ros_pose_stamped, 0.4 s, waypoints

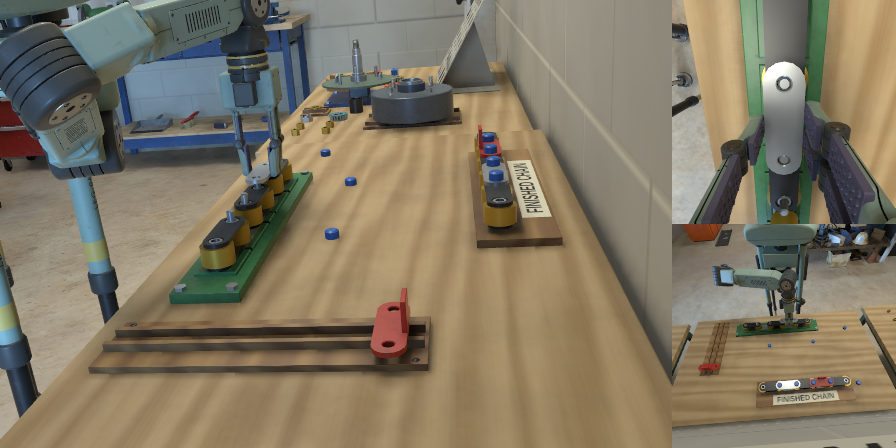R 501 53 85, 0 0 -100, 99 11 0, 34. Base. Camera 933 -1031 380, -26 90 -33, 96 25 -9
pose: {position: {x: 0.5009, y: 0.0533, z: 0.0847}, orientation: {x: 0.667, y: 0.745, z: 0.000, w: 0.000}}
gripper: {position: 0.0345}
base: {forward: 0.0000, left: 0.0000, turn_left: 0.000}

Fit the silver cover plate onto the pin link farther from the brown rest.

pose: {position: {x: 0.5009, y: 0.0533, z: 0.0727}, orientation: {x: 0.668, y: 0.744, z: 0.000, w: 0.000}}
gripper: {position: 0.0226}
base: {forward: 0.0000, left: 0.0003, turn_left: 0.000}
